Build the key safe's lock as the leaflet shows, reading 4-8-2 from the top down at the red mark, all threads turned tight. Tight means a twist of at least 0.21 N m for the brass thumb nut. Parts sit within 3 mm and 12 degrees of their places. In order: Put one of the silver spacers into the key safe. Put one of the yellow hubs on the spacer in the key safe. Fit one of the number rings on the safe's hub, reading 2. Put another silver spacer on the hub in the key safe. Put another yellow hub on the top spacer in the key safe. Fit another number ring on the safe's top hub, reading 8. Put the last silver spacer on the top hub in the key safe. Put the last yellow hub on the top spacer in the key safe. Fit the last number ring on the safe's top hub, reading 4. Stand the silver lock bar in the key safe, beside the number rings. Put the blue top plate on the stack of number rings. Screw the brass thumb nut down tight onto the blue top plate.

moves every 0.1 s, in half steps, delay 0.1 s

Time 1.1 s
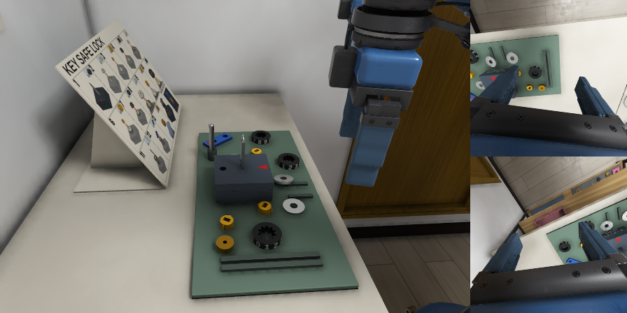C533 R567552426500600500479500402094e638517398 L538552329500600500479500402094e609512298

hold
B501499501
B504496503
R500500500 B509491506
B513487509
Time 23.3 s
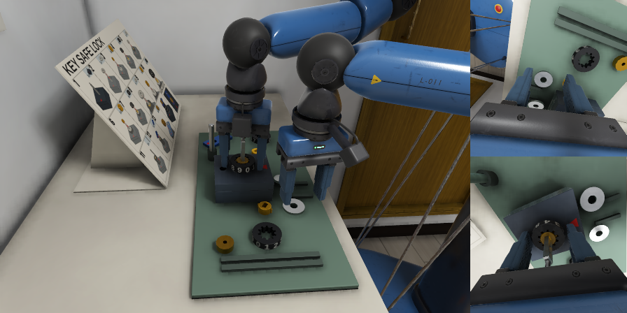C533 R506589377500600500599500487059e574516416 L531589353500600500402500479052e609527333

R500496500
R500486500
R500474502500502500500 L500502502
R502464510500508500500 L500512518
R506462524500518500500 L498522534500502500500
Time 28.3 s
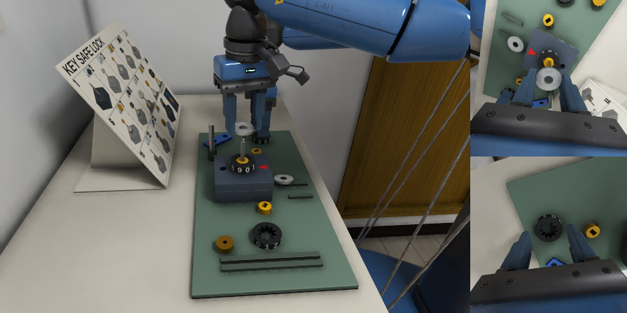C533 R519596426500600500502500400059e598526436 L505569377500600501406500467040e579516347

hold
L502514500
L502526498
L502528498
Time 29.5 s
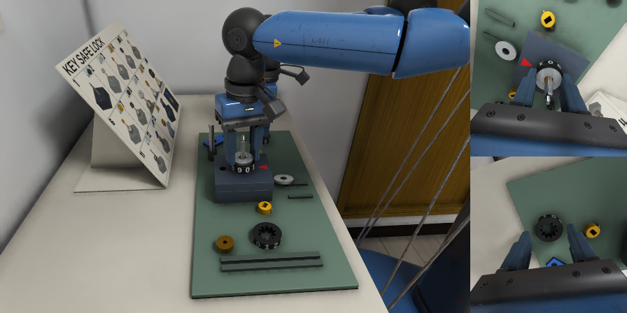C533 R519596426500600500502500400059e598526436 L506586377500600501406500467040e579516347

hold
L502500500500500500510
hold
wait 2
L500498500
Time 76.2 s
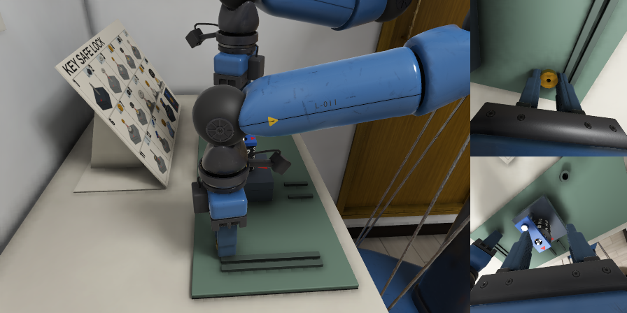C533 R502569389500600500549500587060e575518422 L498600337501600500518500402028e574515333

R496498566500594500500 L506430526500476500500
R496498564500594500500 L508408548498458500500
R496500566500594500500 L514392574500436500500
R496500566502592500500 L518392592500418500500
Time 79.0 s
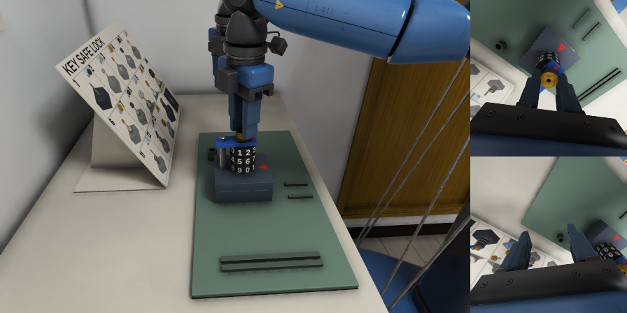C533 R499568424500600500576500435060e578521434 L506571377500600500541500409028e579516347

L500502500500604500500
L500502500500604500500
L500502500500604500500
L500502500502604500500
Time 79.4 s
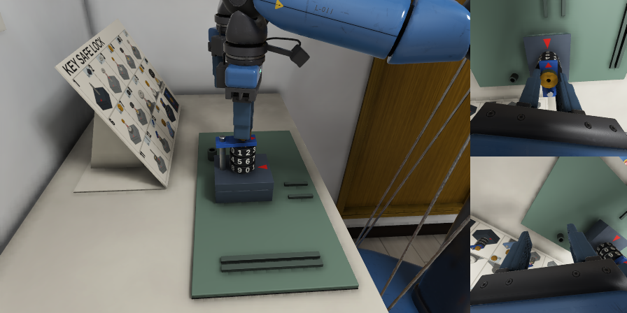C533 R499568424500600500576500435060e578521434 L506571377500600500464500407028e579516347

L500502500502604500500
L500502500500602500500
L500502500500602500500
L500502500500604500500
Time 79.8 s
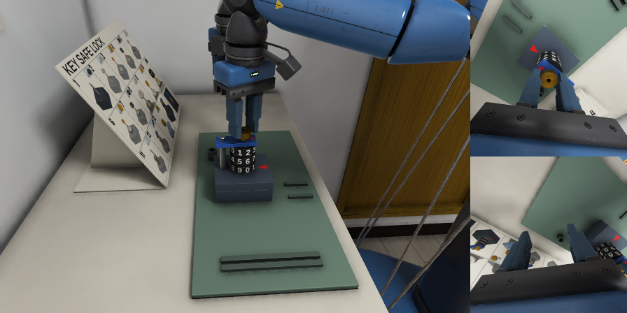C533 R499568424500600500576500435060e578521434 L506571377500600500405500469028e579516347

L500502500500604500500
L500502500500604500500
L500502500500604500500
L500502500500604500500
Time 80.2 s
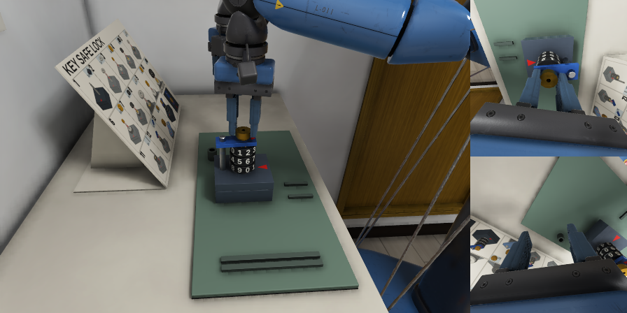C533 R499568424500600500576500435060e578521434 L506571377500600500407500537028e579516347

L500502500500604500500
L500502500502604500500
L500502500500602500500
L500502500500602500500
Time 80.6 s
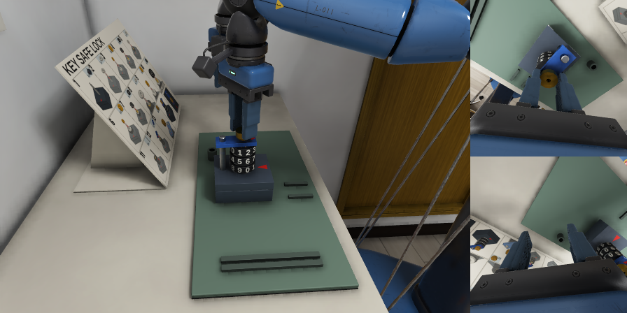C533 R499568424500600500576500435060e578521434 L506571377500600500470500595028e579516347

L500502500500596500510
L500502500500560500508
L500502500500522500500
hold
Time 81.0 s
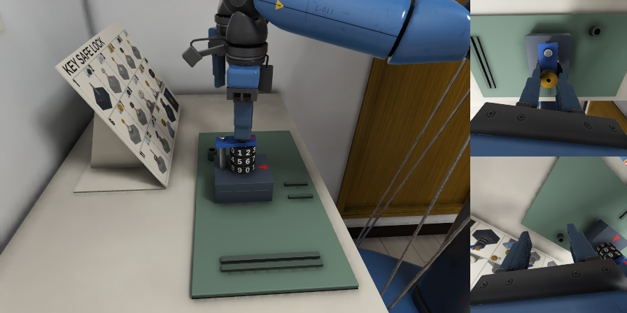C533 R499568424500600500576500435060e578521434 L506571377500600500516500599029e579516347

hold
hold
L500498500500492500500
L500498500500454500500
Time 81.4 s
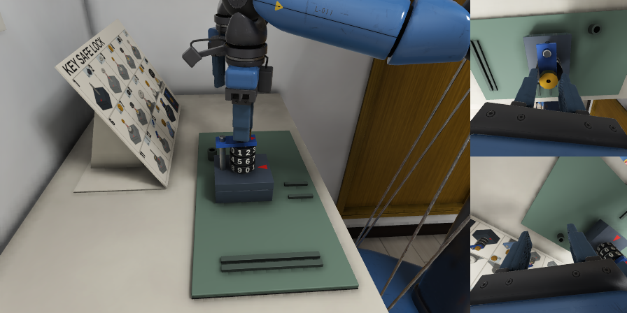C533 R499568424500600500576500435060e578521434 L506571377500600500516500599036e579516347

L500500500500414500500
L500500500500398500500
L500500500500394500500
L500498500500392500500
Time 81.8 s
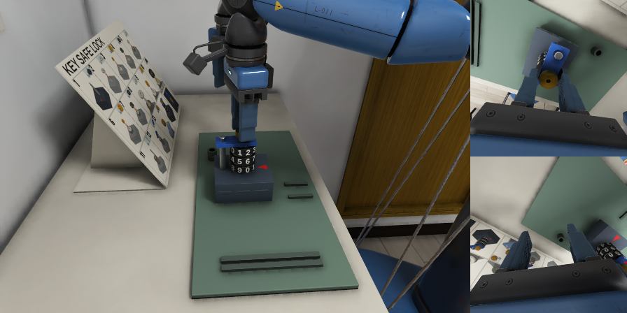C533 R499568424500600500576500435060e578521434 L506571377500600500453500589036e579516347

L502500500500392500500
L502500500500394500500
L500500500500394500500
L500498500500394500500
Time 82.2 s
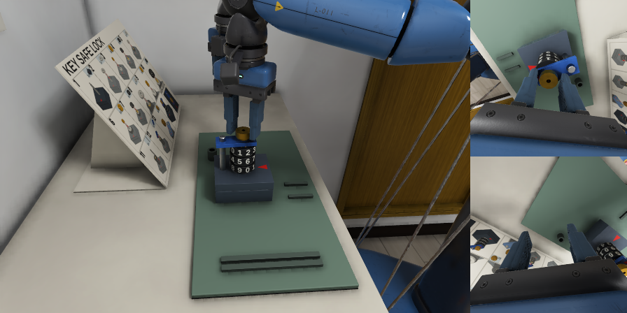C533 R499568424500600500576500435060e578521434 L506571377500600500403500526036e579516347

L500498500500392500500
L500500500500392500500
L500500500500394500500
L502500500500394500500
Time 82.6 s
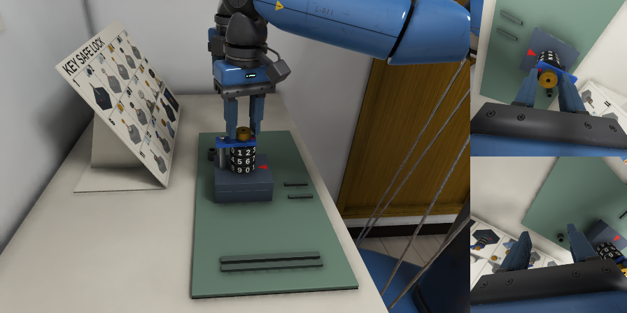C533 R499568424500600500576500435060e578521434 L505571377500600500416500446036e580516347

L502500500500394500500
L500500500500394498500
L500500500500392498500
L500498500500392500500
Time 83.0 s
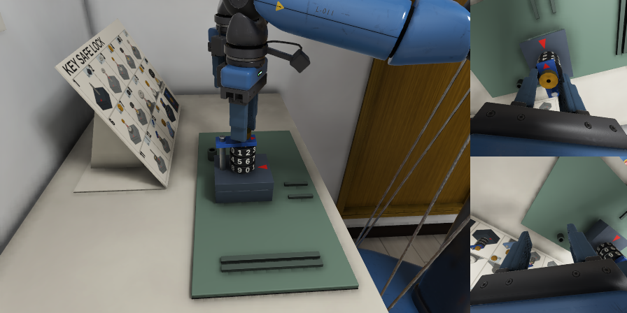C533 R499568424500600500576500435060e578521434 L506572377500600500482500402036e579516347

L500498500500394500500
L500500500500394500500
L500500500500394500500
L502500500500394500500
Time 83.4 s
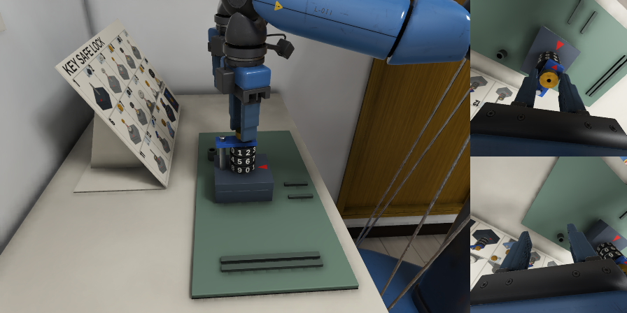C533 R499568424500600500576500435060e578521434 L505572377500600500560500420036e579516347

L502498500500392500500
L500498500500394500500
L500500500500394500500
L500500500500394500500
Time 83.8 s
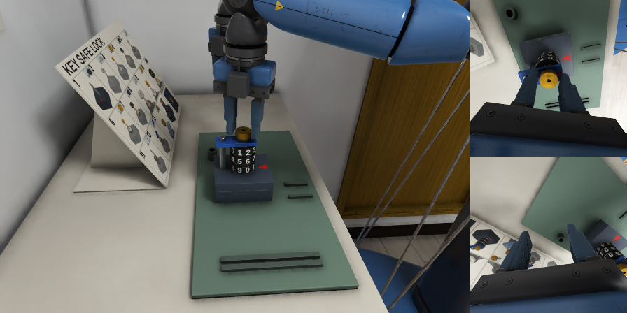C533 R499568424500600500576500435060e578521434 L506571377500600500599500489036e579516347

L500500500500394500500
L500500500500392500500
L500500500500400500500
L500498500500438500500
